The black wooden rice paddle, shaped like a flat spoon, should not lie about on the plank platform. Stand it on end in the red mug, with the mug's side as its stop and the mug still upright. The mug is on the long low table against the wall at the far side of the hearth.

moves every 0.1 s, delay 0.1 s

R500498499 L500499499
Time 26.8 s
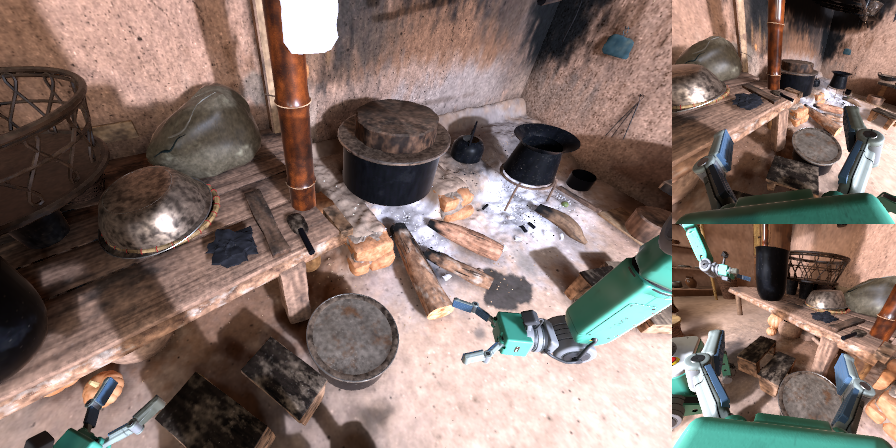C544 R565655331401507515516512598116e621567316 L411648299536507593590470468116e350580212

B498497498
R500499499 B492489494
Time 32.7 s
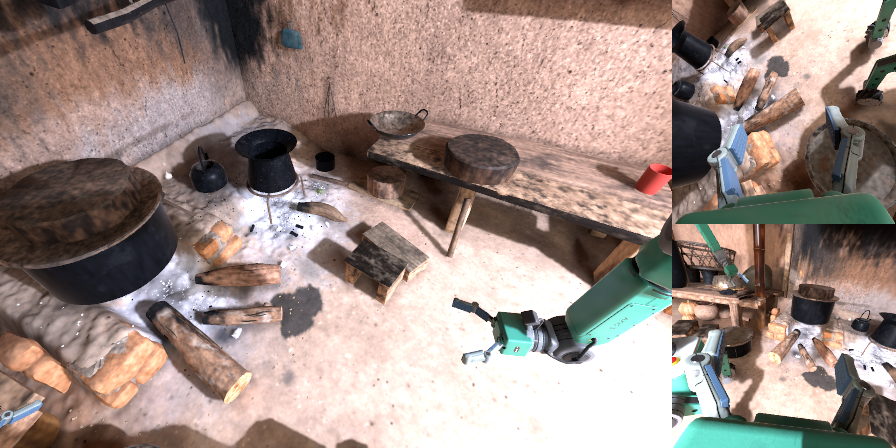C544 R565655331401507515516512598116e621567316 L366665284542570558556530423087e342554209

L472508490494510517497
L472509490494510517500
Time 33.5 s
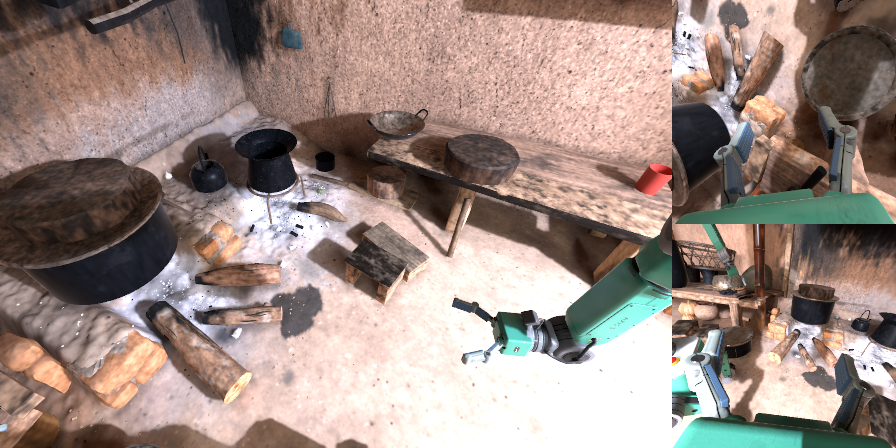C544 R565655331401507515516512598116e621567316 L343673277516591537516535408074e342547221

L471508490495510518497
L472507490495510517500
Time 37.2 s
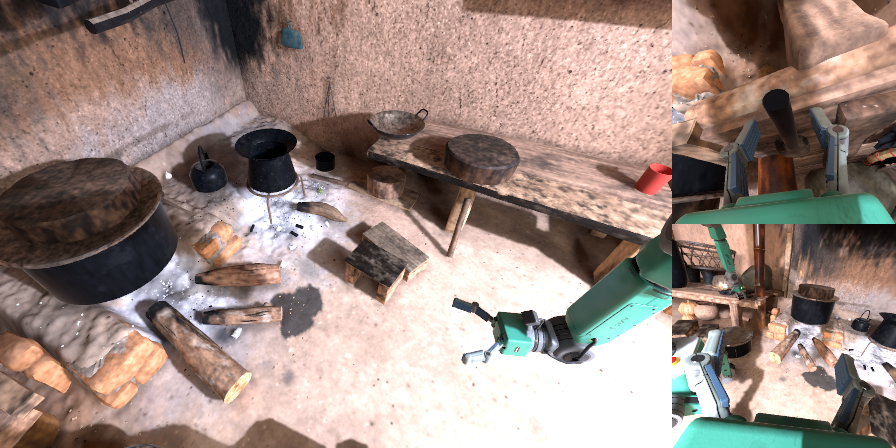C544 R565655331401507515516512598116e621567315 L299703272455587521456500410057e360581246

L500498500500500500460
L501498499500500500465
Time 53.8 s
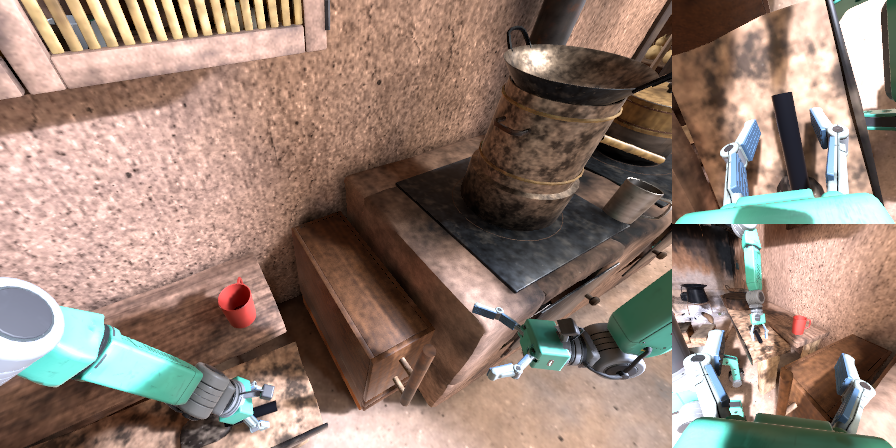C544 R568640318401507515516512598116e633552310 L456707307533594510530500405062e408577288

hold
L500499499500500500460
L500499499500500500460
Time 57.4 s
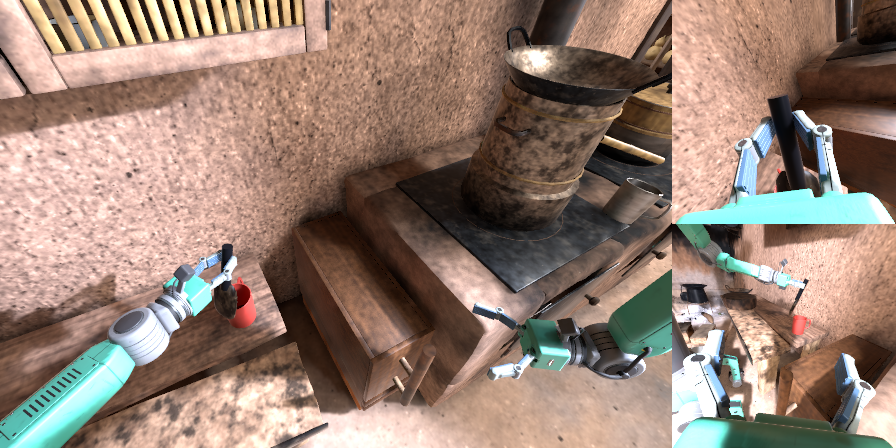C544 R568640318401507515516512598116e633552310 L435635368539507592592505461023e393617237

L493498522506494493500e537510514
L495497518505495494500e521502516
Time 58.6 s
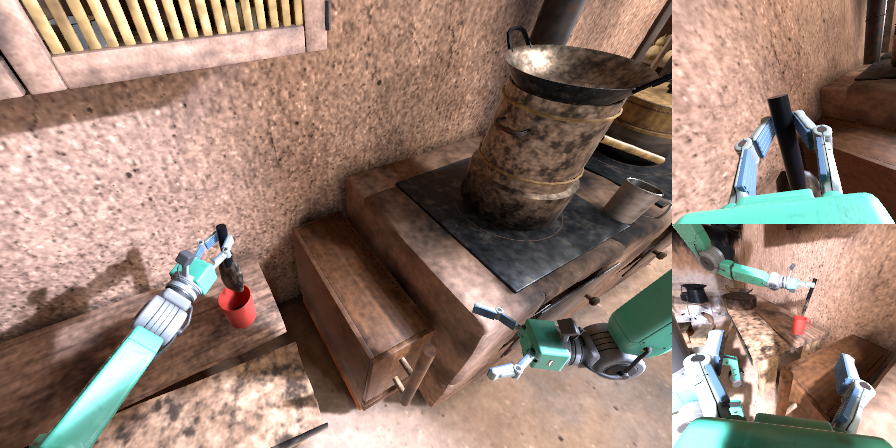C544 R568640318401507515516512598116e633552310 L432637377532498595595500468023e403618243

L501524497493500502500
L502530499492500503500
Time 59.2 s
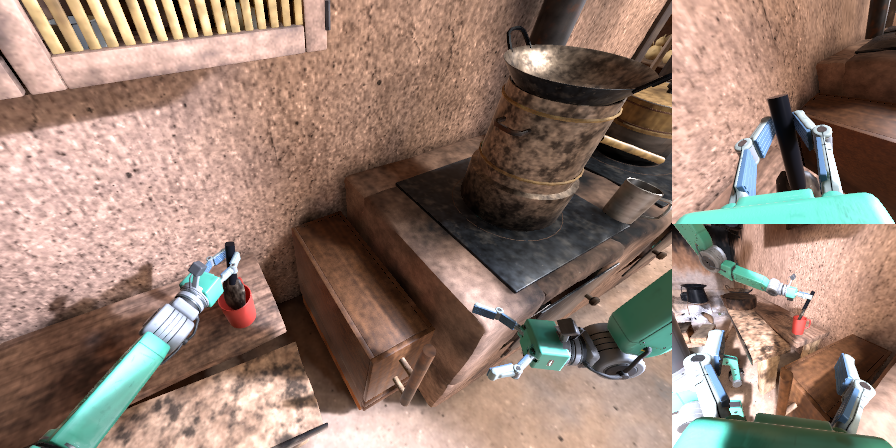C544 R568640318401507515516512598116e633552310 L433653377532513594595500468023e404617248

L502526506492500502500
L501520504494500502500
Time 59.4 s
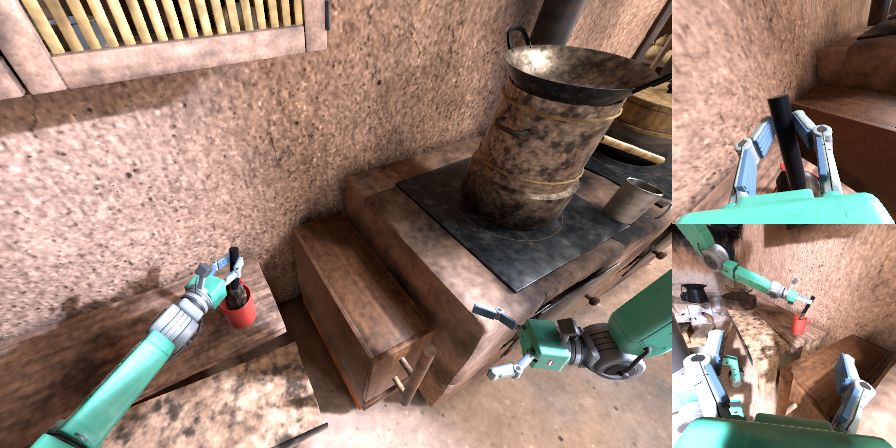C544 R568640318401507515516512598116e633552310 L434659379531519593595500468023e406615252

L500513502
L501508500498500501500
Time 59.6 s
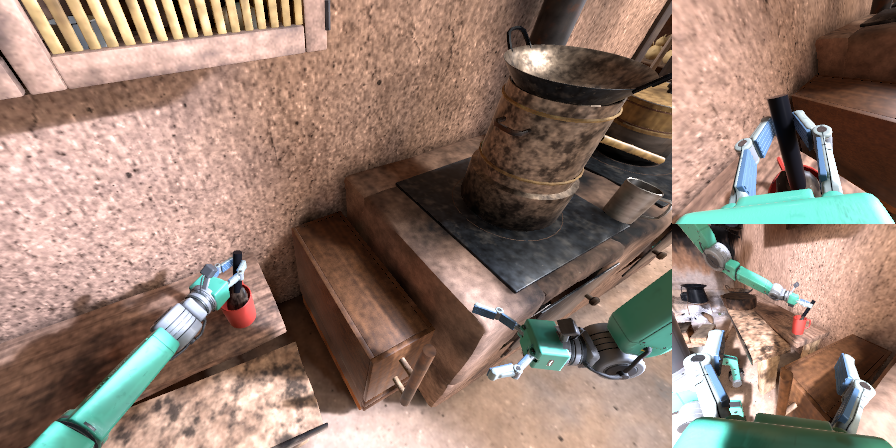C544 R568640318401507515516512598116e633552310 L434664380531523592595500468023e407614254

L501503500
L499501499
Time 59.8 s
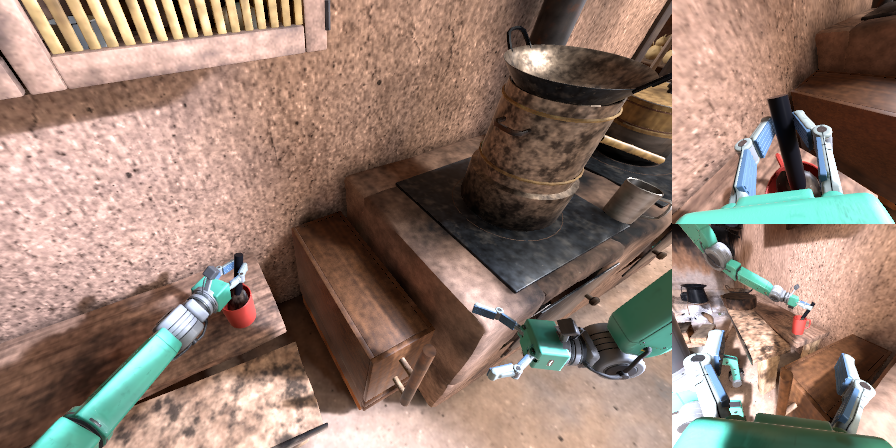C544 R568640318401507515516512598116e633552310 L434665380531524592595500468023e408614255

hold
hold
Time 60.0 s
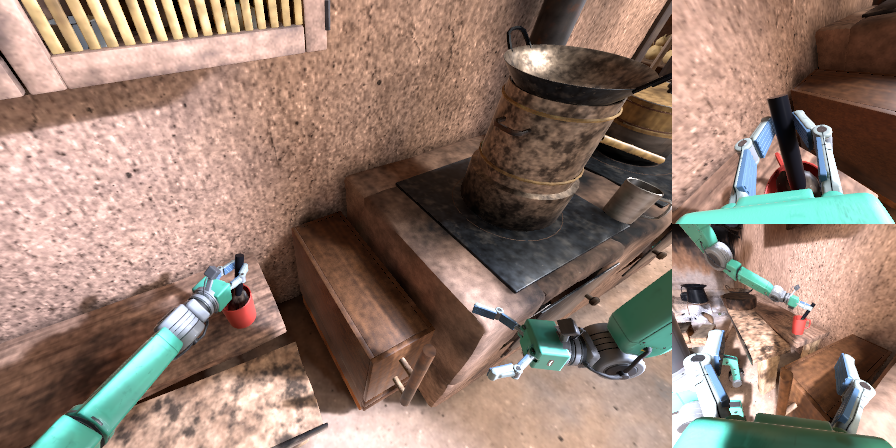C544 R568640318401507515516512598116e633552310 L434666380531524592595500468023e408614255

L500498499
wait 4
L500497499
hold
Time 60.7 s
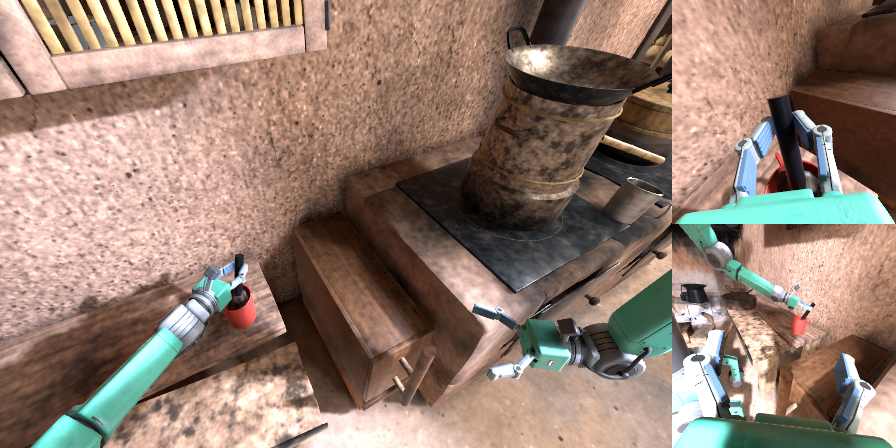C544 R568640318401507515516512598116e633552310 L434666380531524592595500468023e408614255

L500498499
hold
L500498499500500499529
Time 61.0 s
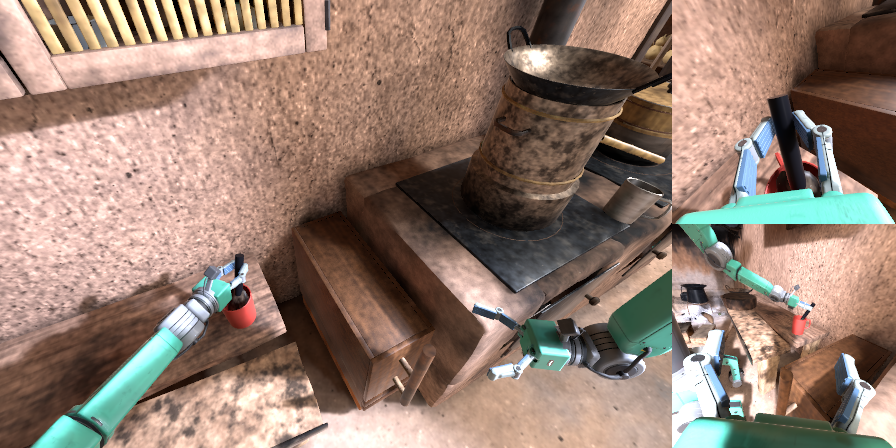C544 R568640318401507515516512598116e633552310 L434666380531524592595500468023e408614255

hold
hold
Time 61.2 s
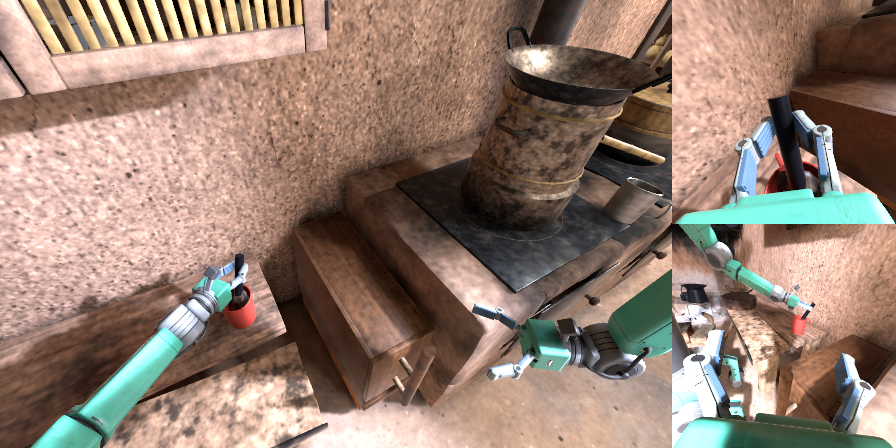C544 R568640318401507515516512598116e633552310 L434666380531524592595499468023e408614255

hold
L499499499
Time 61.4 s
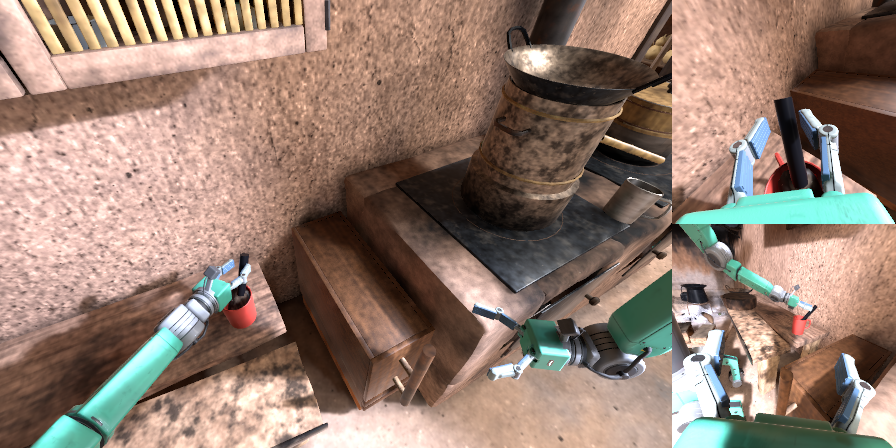C544 R568640318401507515516512598116e633552310 L434665380531524592595499468052e408614255

hold
L498498496501500500513
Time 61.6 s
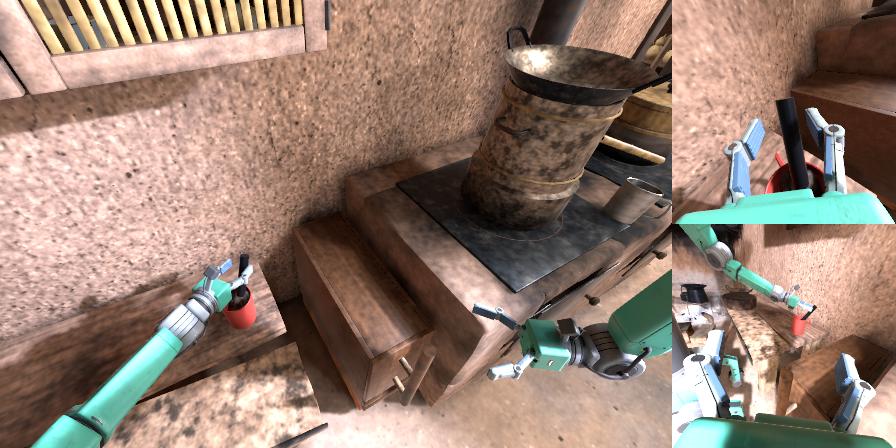C544 R568640318401507515516512598116e633552310 L434666380531524592595499468056e408614255

L497495491
L494493482500500500514
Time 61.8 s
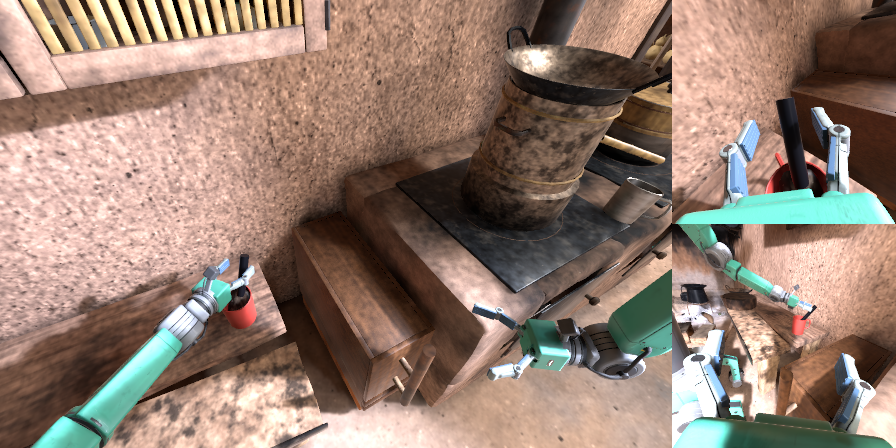C544 R568640318401507515516512598116e632552310 L434665378531523592595500468065e407615253

L490489472
L487487463500500500513
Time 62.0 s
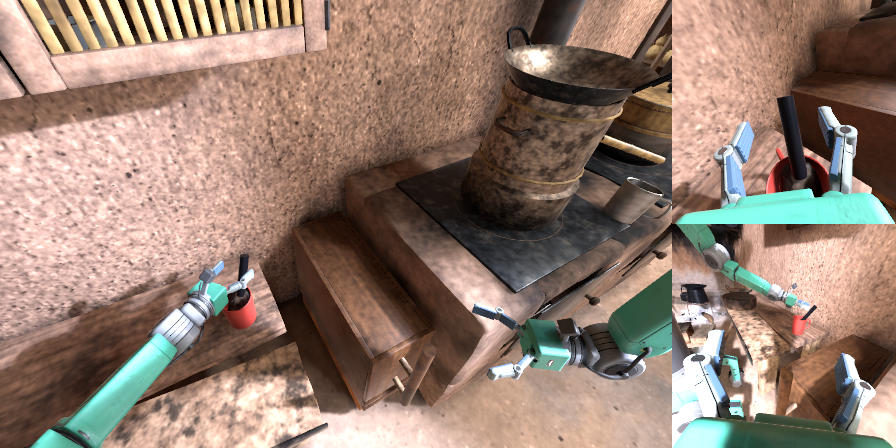C544 R568640318401507515516512598116e632552310 L432663373531524592595500468078e402616247

L487485460
L488485461500500500513
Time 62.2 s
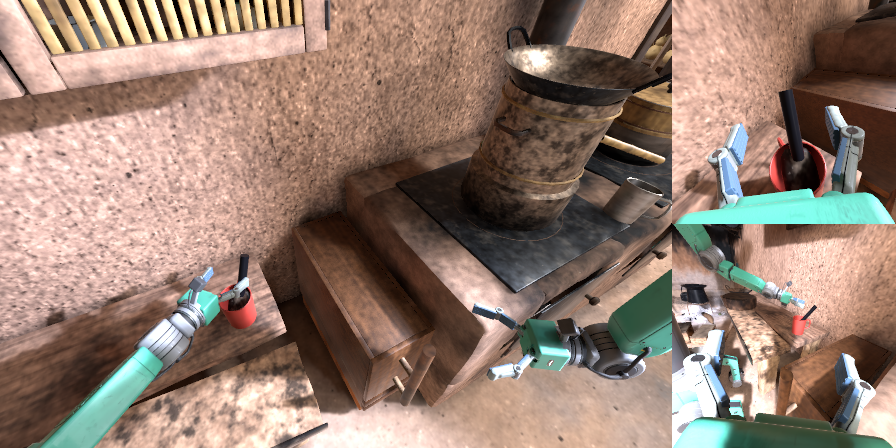C544 R568640318401507515516512598116e633552310 L430661365531524592595500468090e395617238

L488486464
L490488470501500500514
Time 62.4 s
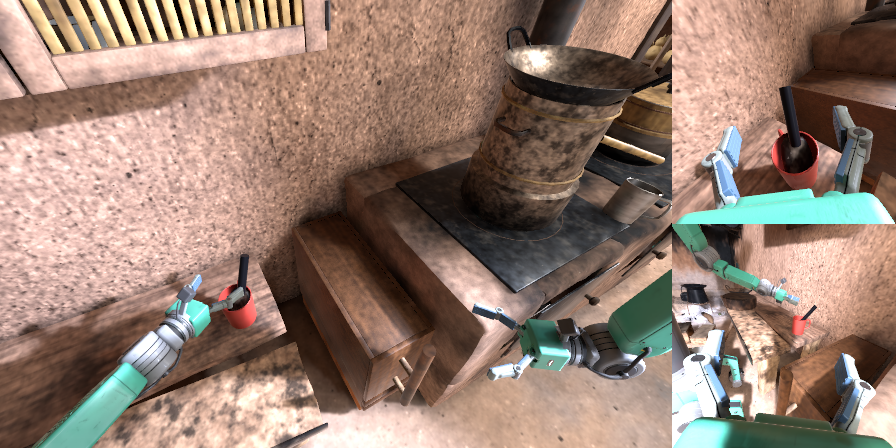C544 R568640318401507515516512598116e633552310 L427658358531524592595500469103e390617230

L493492479
L496495489
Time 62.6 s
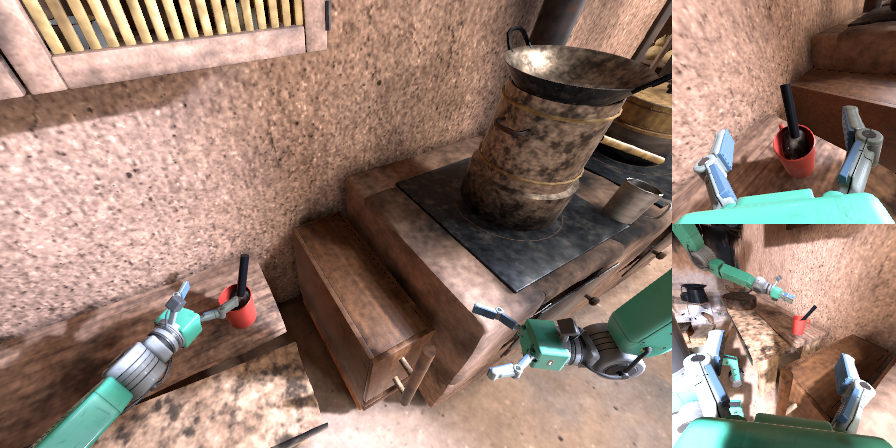C544 R568640319401507515516512598116e633552310 L426656353531524592595500469116e387617226

L498497496
hold
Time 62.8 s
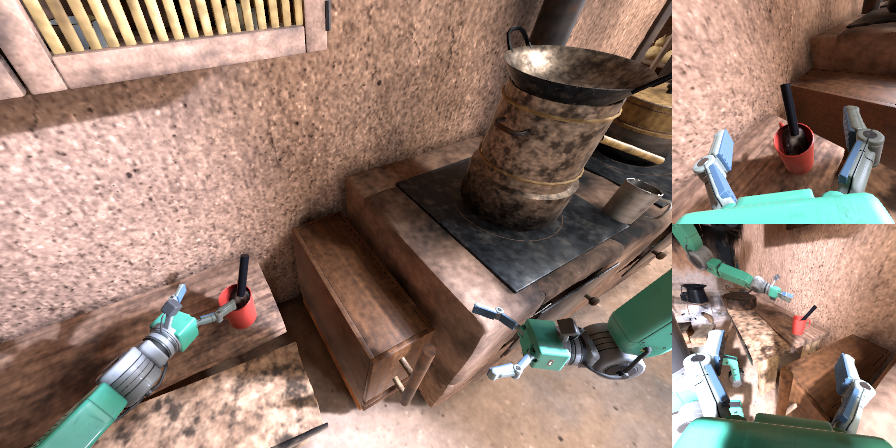C544 R568640319401507515516512598116e633552310 L425656352531524592595500468116e387617225

hold
hold
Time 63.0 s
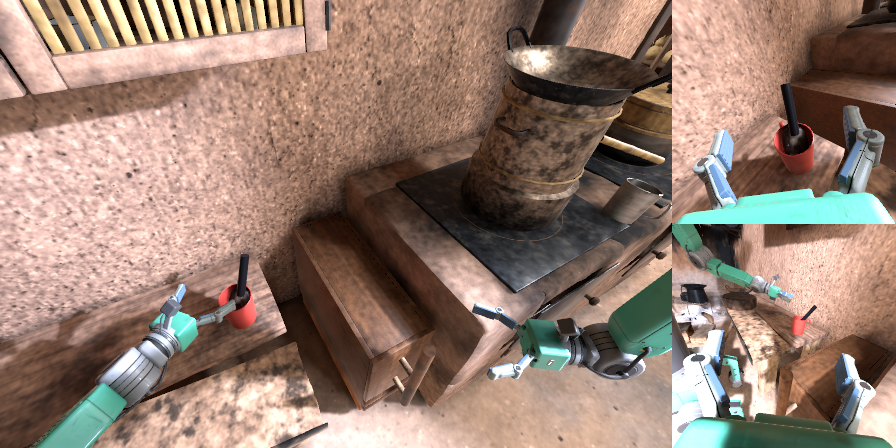C544 R568640319401507515516512598116e633552310 L425656352531523592595500468116e387617225

hold
L499499499
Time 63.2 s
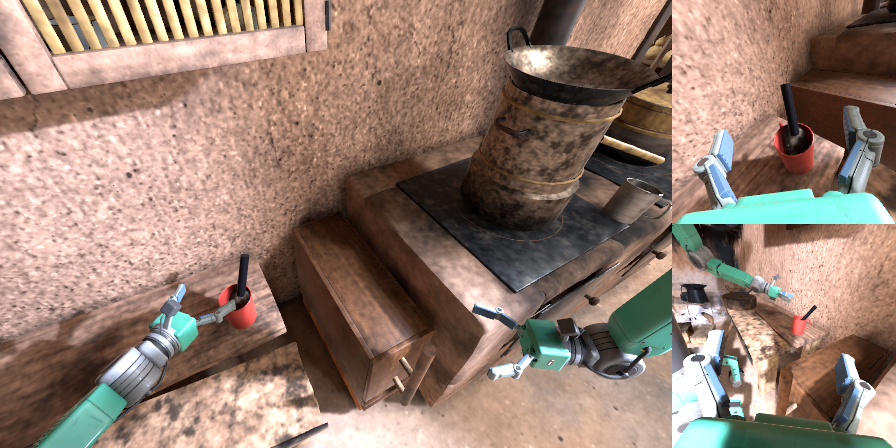C544 R568640319401507515516512598116e633552310 L425656352531523592595500468116e387617225

hold
hold
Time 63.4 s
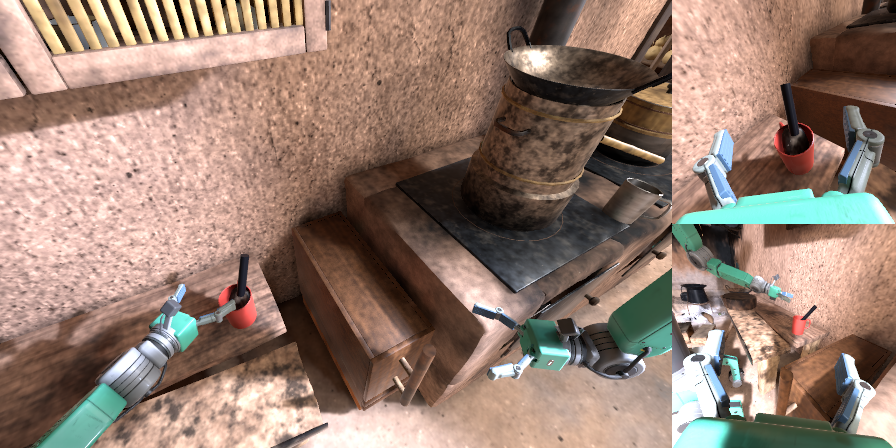C544 R568640319401507515516512598116e633552310 L425656352531523592595500468116e387617224

hold
hold
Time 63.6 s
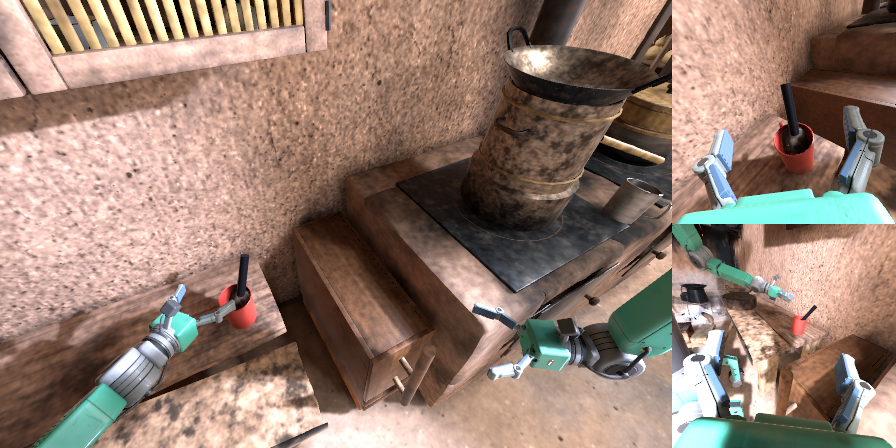C544 R568640319401507515516512598116e633552310 L425656352531523592595500468116e387617224

done
